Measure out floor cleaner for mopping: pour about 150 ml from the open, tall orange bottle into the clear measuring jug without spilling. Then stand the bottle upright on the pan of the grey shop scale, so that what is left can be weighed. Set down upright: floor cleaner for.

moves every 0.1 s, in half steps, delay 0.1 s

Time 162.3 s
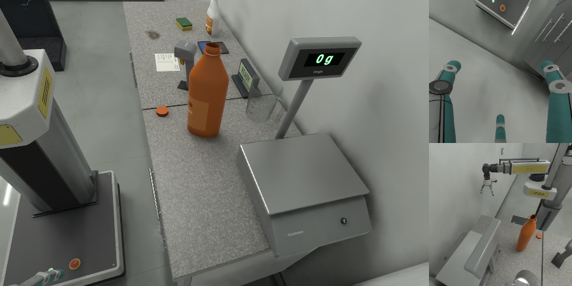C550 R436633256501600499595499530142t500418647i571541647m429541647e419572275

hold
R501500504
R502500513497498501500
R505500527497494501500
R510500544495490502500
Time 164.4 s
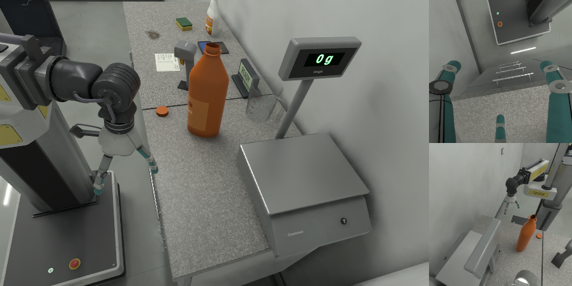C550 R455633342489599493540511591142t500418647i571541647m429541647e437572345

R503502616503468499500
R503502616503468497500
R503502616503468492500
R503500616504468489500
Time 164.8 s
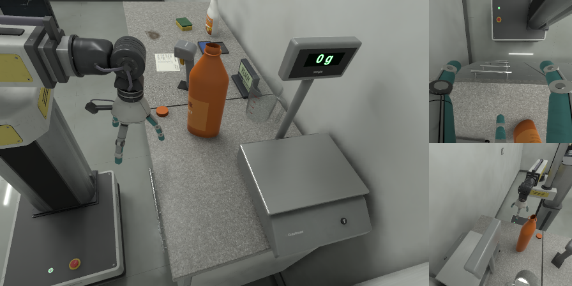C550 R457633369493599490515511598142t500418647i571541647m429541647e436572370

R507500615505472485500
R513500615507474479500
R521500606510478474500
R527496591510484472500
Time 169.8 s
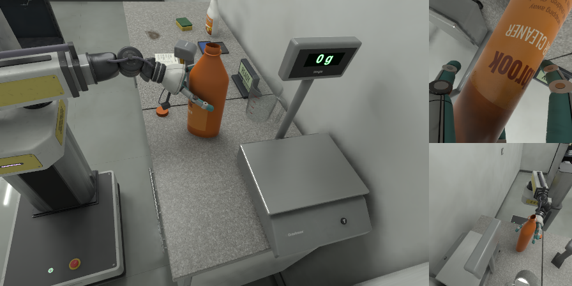C550 R508621408594533505494500600142t500418647i571541647m429541647e428602393

R500552500e500546500
R500550500e500546500
R500548500e500546500
R500542500e498546499
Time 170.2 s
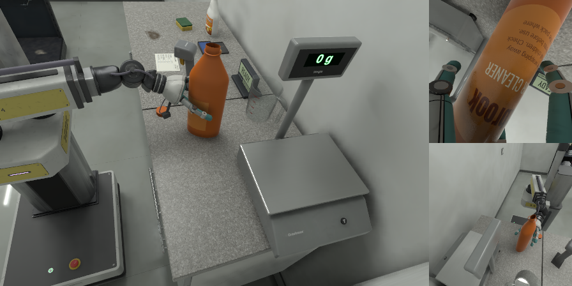C550 R508631408594532505494500600142t500418647i571541647m429541647e428612393

R500530500e498536499
R498516499e498520499
hold
hold
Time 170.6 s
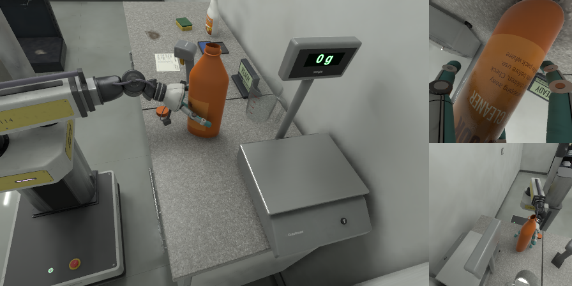C550 R508636408595531505494500600142t500418647i571541647m429541647e427617393

hold
hold
R503494499501500498500t500502500i498499500m502499500
R505488498502500494500t500505500i495497500m505497500
R505482498501502492500t500509500i493496500m507496500
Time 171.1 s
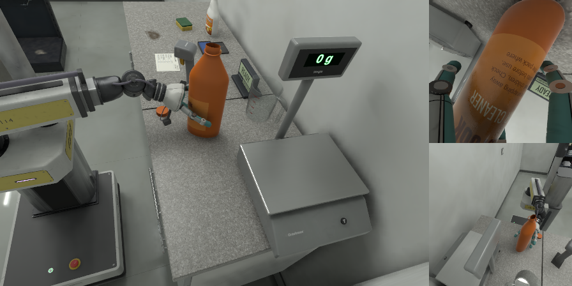C550 R508635408595530506494500600142t500419647i570540647m430540647e428617393

R506478496500502489500t500510500i492495500m508495500
R505476498500502489500t500503501i496498501m504498501
R505480498502502490500t500512502i482490503m518490503
R503484499501502492500t500497499i499500499m501500499
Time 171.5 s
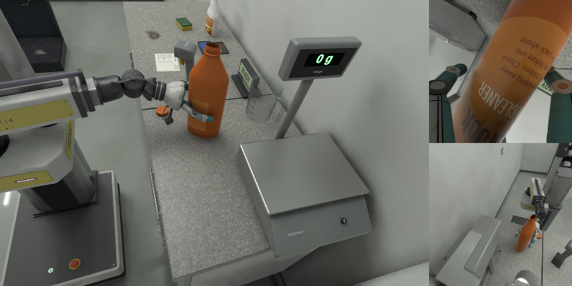C550 R509631407597522504496500600123t500429648i560535648m440535648e428617393

R503490499t500500499i500500499m500500499
Rt500498499i505503498m495503498
Rt500513501i485491500m515491500
Rt500501499i501500499m499500499
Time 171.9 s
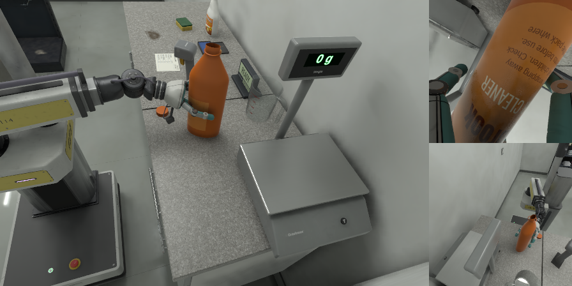C550 R510630407598520504496500600116t500432647i556533647m444533647e428617393

Rt500499499
Ri509505499m491505499
Rt500504500i494496499m506496499
Rt500526501i486492500m514492500
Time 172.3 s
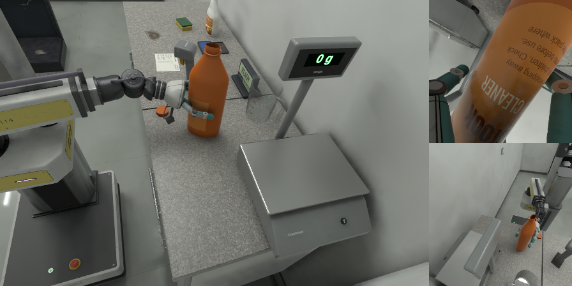C550 R510630407598520504496500600117t500433647i557533647m443533647e428617393

Rt500526502
Rt500524501i491495500m509495500
Rt500529496i493496500
Rt500531494i490491499m506496500
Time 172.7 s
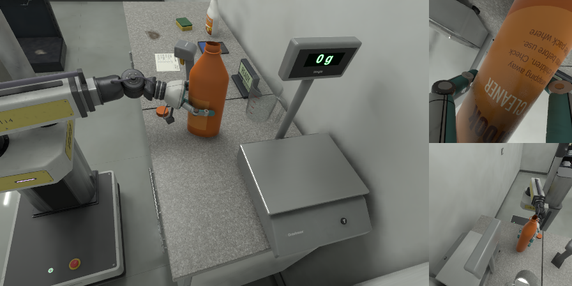C550 R510629407598520504496500600087t500452649i546529647m456527647e428617393

R499500502t500532492i487487498m508494499
Ri486481498m509489499
Ri488478497m510485499
Ri489477497m510482499
R500500500
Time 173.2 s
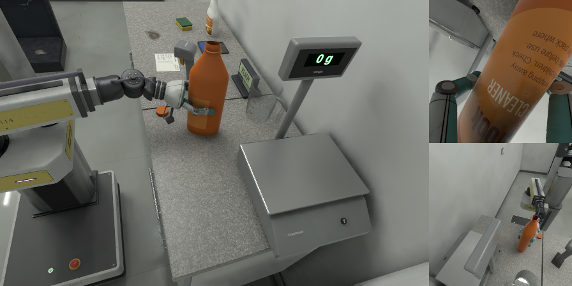C550 R510629407598520504496500600082t500455649i544529646m458526646e428617393

hold
R500500500500500500500
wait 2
R500494500
R500484500e502482501
R500468500e503468499
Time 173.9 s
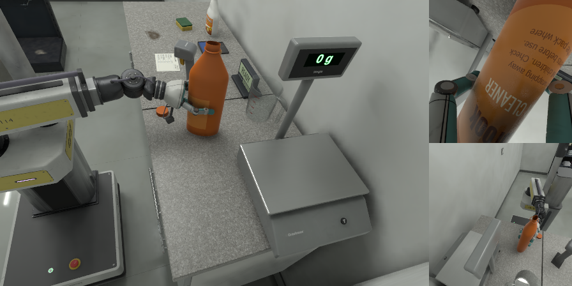C550 R510629407598520504496500600082t500454649i545527646m459526646e428616393

R498454499e500458500
R498438499e498452499
R498436499e496452499
R496442499e498454499
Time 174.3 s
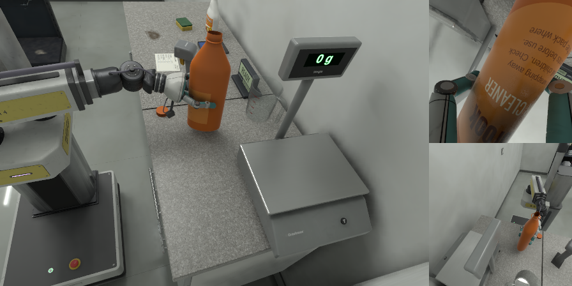C550 R510619407598518504496500600082t500454649i545527646m460526646e427606393

R498446499e498454499
R498448499e500454500
R498448499e500454500
R498446499e498454499
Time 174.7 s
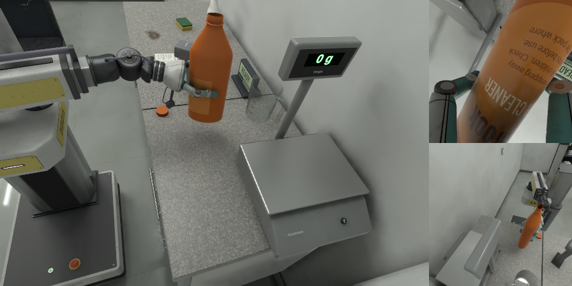C550 R510609407598518504496500600082t500454649i545527646m460526646e427596393

R498446499498500506500e498454499
R497446501e500454500
R497452501e500454500
R498462499e500456500
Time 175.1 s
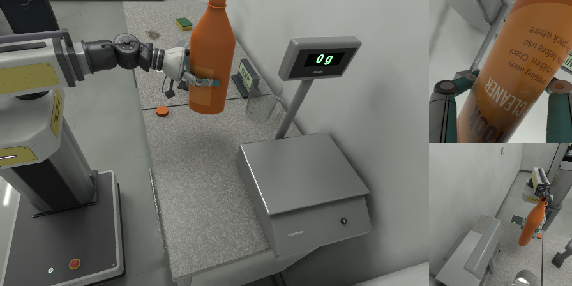C550 R510599407598518504496500600082t500454649i545527646m460526646e427586393

R498478499
hold
hold
hold
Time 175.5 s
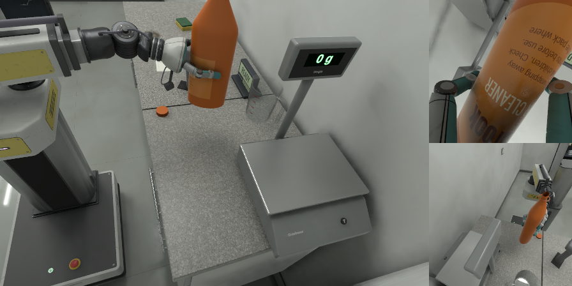C550 R510595407598520504496500600082t500454649i545527646m460526646e428582393

hold
hold
R497502497497500501500
R498506495494500504500
R497512490489502507500
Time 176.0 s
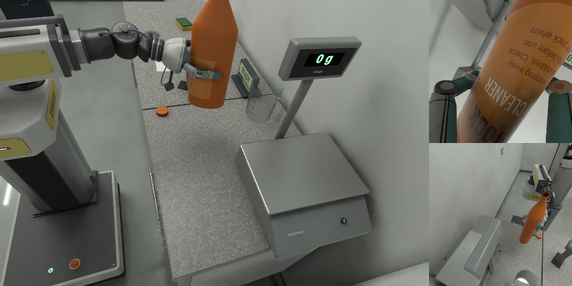C550 R510595407598521504496502600082t500454649i545527646m460526646e428582393

R500516489484504509500
R501520485477504511500
R504524484472504513500
R508528484469504516500
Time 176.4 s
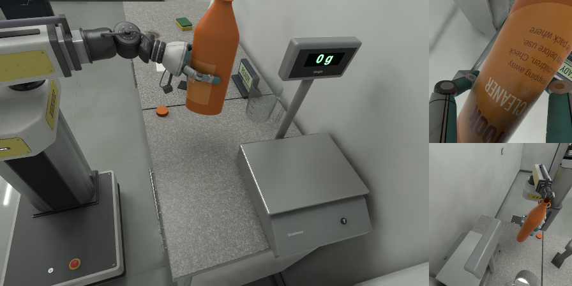C550 R511599404596528497498516599082t500454649i545527646m460526646e429582393

R514530486466504517500
R517528487463502519500
R519526488463502519500
R523526489463502519500
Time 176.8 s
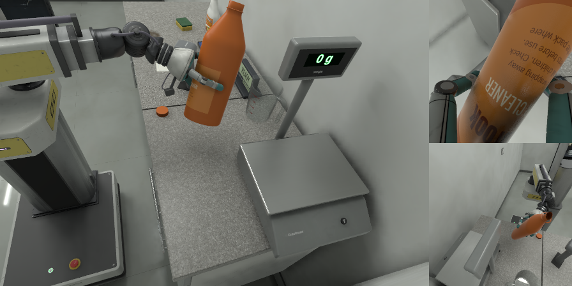C550 R514605401592537488497539592082t500454649i545528646m459526646e435582396

R526524488463500519500
R528522487463500521500
R528520487463500521500
R532518488465500521500
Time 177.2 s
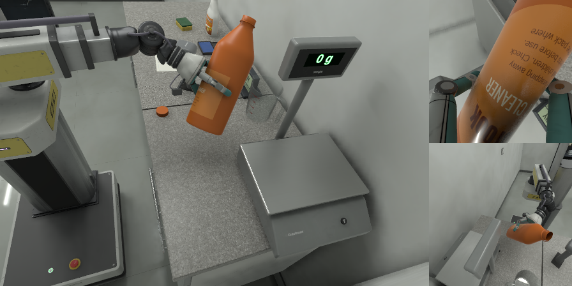C550 R520610398586545477490559580082t500455649i545528646m459526646e445582400

R533516484465500519500
R530514481467500520500
R528512480469500521500
R525512479472500520500
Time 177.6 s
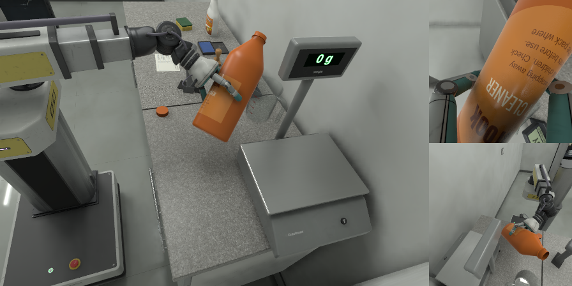C550 R527614394580550467481573565082t500455649i544529646m459526646e455582403

R525510477472500520500i496493501m498497501
R521508476474500518500i495488501m498495501
R520506475477500517500i493482500m498492500
R514504478479502516500i490477499m502486500
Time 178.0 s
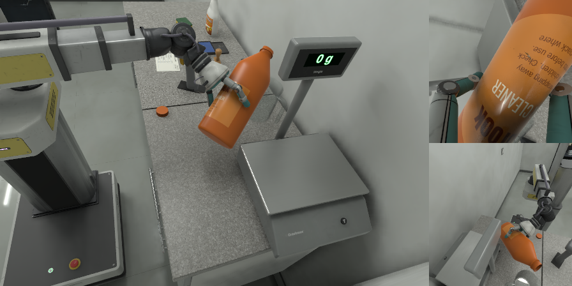C550 R532616388573554458471580553085t500459649i542536647m454530646e464582403

R510504478482502515500i489476498m506480499
R508502484485500512500m509478499
R505502485488500509500
R502500490492500505500
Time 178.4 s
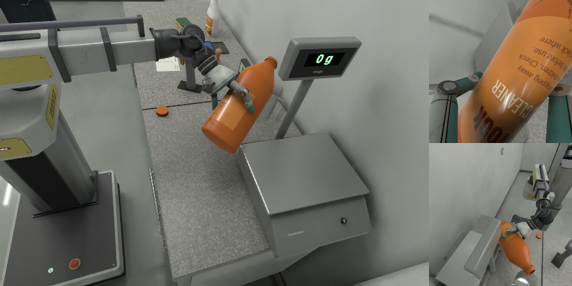C550 R534617384568555453465582545083t500458649i540535646m453526646e469582403

R499500496494500504500
hold
hold
hold
hold
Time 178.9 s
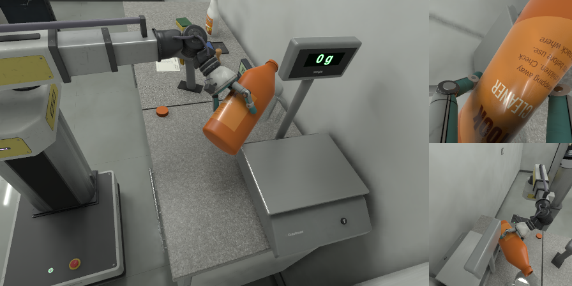C550 R535617384567556452463582543083t500458649i540535646m453526646e470582403

R496498501
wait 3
R496498501497500501500
R496498499495500502500
R494498498492500505500
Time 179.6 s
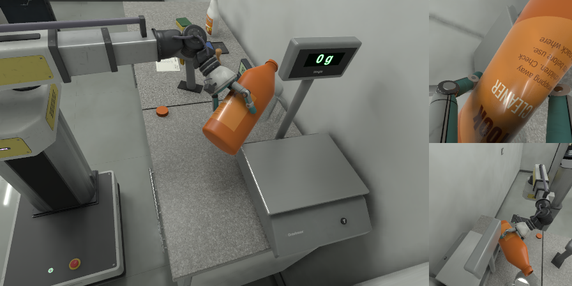C550 R534617383567556451463582543083t500458649i540535646m453526646e470582403

R495498496489500507500
R495496496489500507500
R497494497490500505500
R496494499490498505500
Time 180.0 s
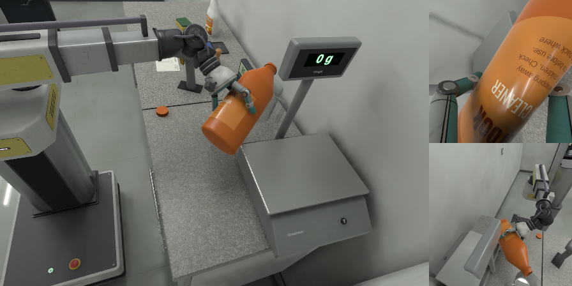C550 R534617383565555448460583538083t500458649i540535646m453526646e471582404

R496496499490498505500
R496496499490500505500
R496496499492500504500
R496496499493500502500
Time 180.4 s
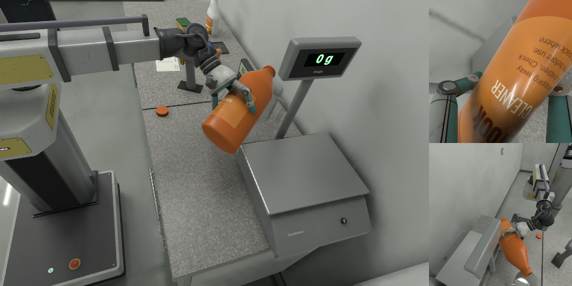C550 R534616382564554445457584533083t500458649i540535646m453526646e471582405

R496496499495500502500
R498496499495500502500
R498496499495500502500
R496496499
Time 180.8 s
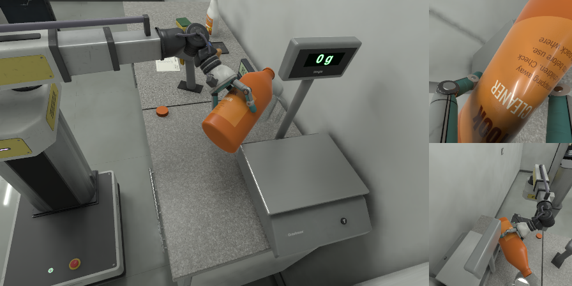C550 R533615382563553443455585529083t500458649i540535646m453526647e472583406

R496496501497500501500
hold
R497496501499500502500
R498498499499500502500
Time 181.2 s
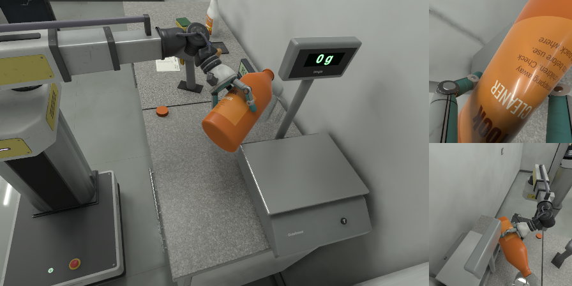C550 R533615382563552442455585528083t500458649i540535646m453526647e472583406

hold
R496498501498500499500
R496498501
hold
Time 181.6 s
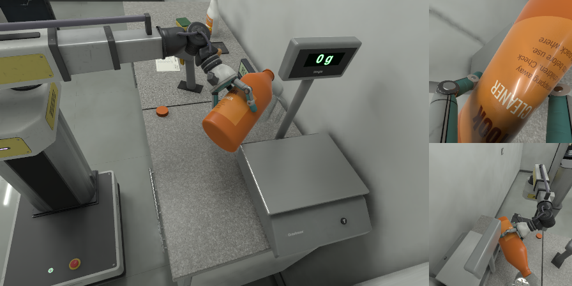C550 R533615382562553442454584527083t500458649i540535646m453526647e472582407

hold
hold
hold
hold
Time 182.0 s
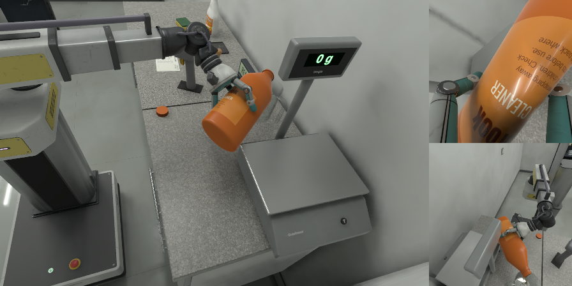C550 R533615382562553442454584527083t500458649i540535646m453526647e472582407

R497498501498500499500
hold
R498498499497500501500
hold
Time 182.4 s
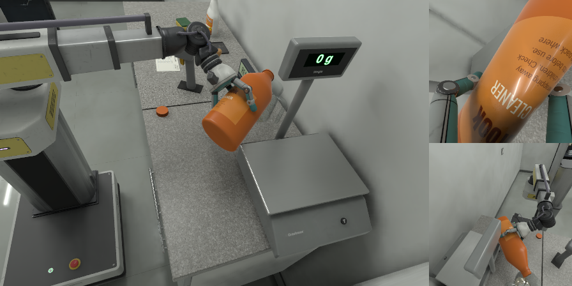C550 R533615382562553442453584526083t500458649i540535646m453526647e472582407

R497498501498500499500
hold
hold
hold
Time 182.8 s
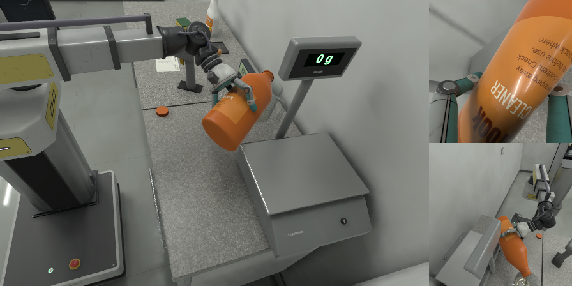C550 R533615382561552441453584526083t500458649i540535646m453526647e473582407

hold
hold
hold
hold
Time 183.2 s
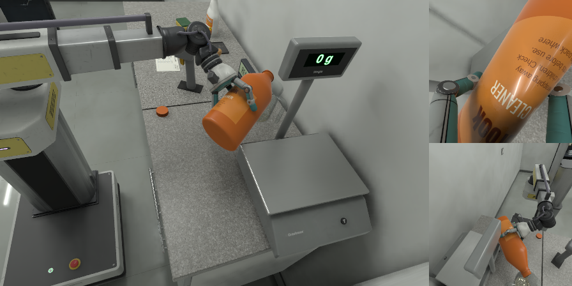C550 R533615382561552441453584525083t500458649i540535646m453526647e473582407

hold
R498498499498500499500
hold
hold
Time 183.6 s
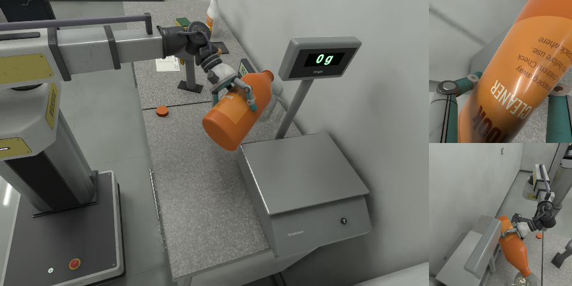C550 R533614381561552441452584525083t500458649i540535646m453526647e473582407

hold
hold
hold
R497502501503500497500
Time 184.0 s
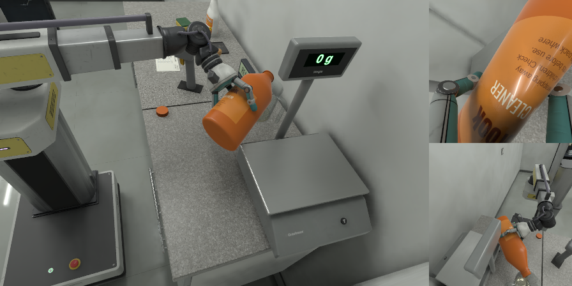C550 R533614381561552440452584525083t500458649i540535646m453526647e473582407

R497502501506500496500
R497504501508500495500
R497502501511500493500
R499502504513500494500
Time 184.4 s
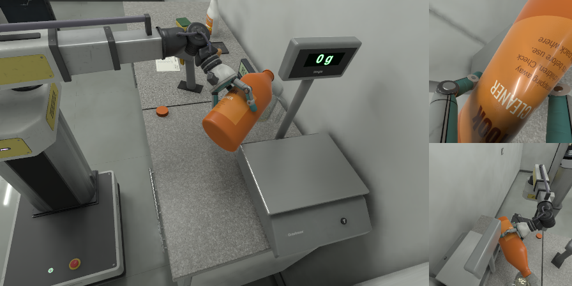C550 R533615382563553443455585528083t500458649i540535646m453526647e472583406

R499502504511500493500
R499500502506500496500
hold
hold
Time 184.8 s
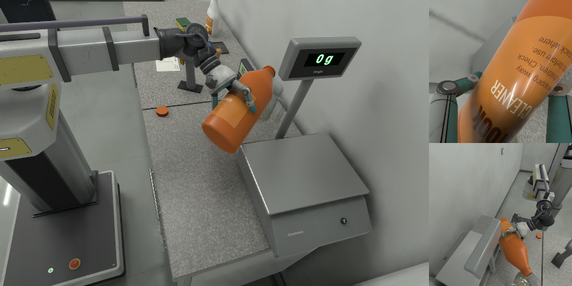C550 R534616382565554446458584534083t500458649i540535646m453526647e471583405

hold
hold
hold
R497500501503500499500
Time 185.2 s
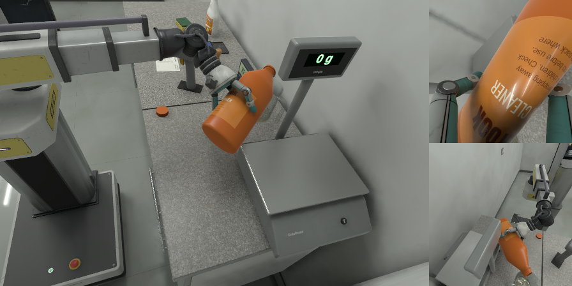C550 R534616382565554446458584534083t500458649i540535646m453526647e471583405

R497500503508500496500
R491500507514500490500
R483496511519500483500
R471490511523500478500
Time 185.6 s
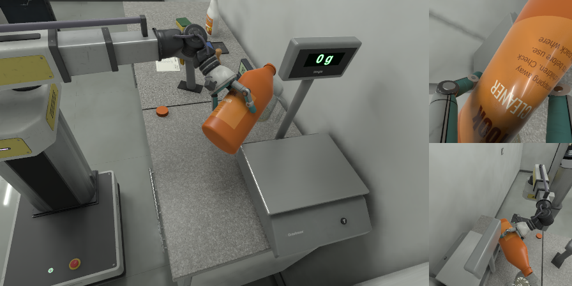C550 R533616383567554450462584540083t500458649i540535646m453526647e468583403

R462486505526500475500
R454482492527500473500
R453480477527500473500
R453476460525500473500
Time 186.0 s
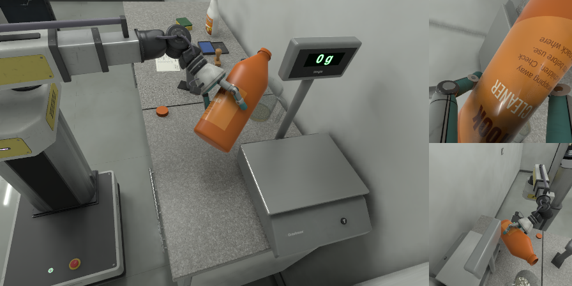C550 R526613384577550460478580556083t500458649i540535646m453525647e454583396

R454472445525500473500
R458468429525500473500
R465466419523500472500
R484464414523502472500
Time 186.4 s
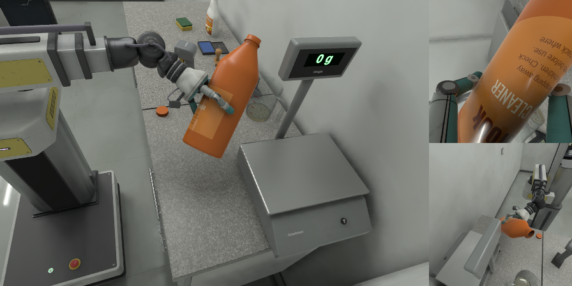C550 R517607372586540468493571570083t500458649i540535646m453525647e439583381

R505466415525504473500
R537470422528504476500
R562476433529504479500
R583480447530504483500
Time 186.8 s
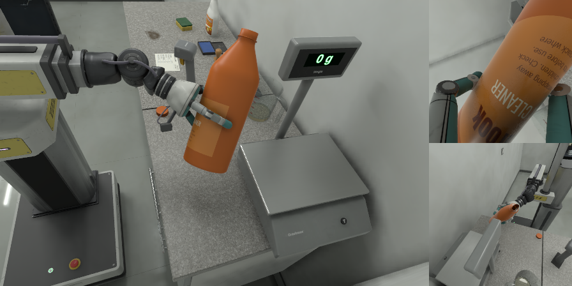C550 R519601357592530473506558581083t500457649i540535646m454525647e438583369

R593484459529504485500
R601488468528504487500
R604492476527504489500
R604494482527504491500
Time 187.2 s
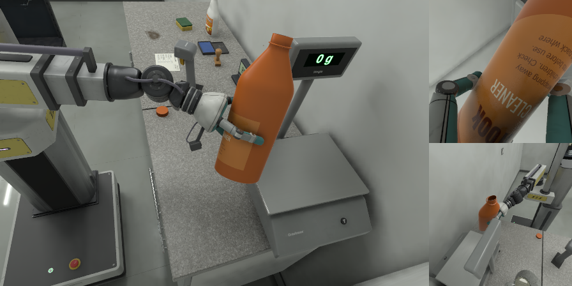C550 R541597346594524476514535593083t500457649i541533646m454525647e460583358

R603494486527502491500
R598494489526502492500
R588496491524502494500
R572496496519502494500
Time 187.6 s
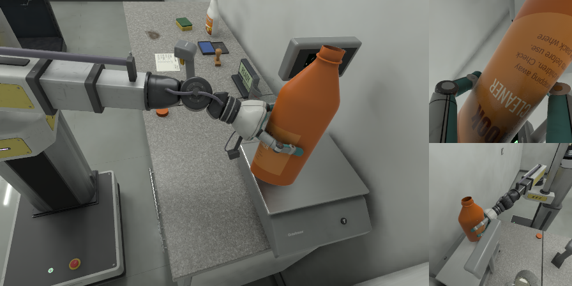C550 R562596343595522479518515597082t500456649i541532647m455525647e480583355

R556496499514502497500
R537498498510500497500
R522500499506500500500
R508500501
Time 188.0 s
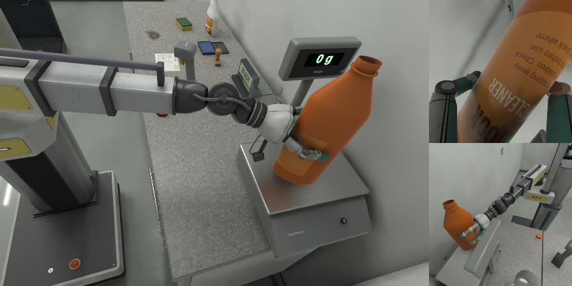C550 R573596343596521481519505598082t500456649i542532647m455524647e489583354

R500498500500500500500
hold
hold
hold
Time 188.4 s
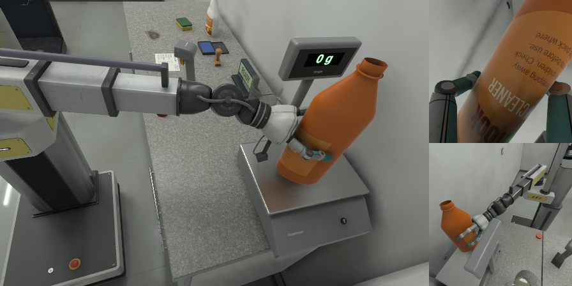C550 R574596342596521481519504598082t500456649i542531647m455524647e490583353

hold
R497500501
R497500501499500502500
hold
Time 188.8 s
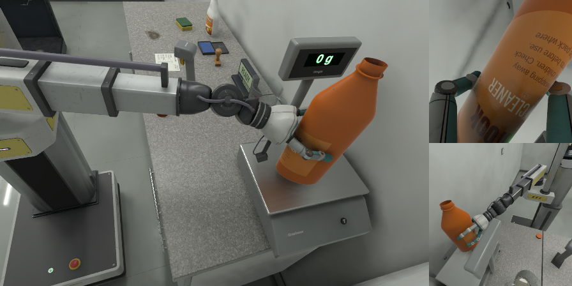C550 R574596343596521481519504598082t500456649i542531647m455524647e490583354

hold
hold
R498504499e500508500
R498516499e500522500
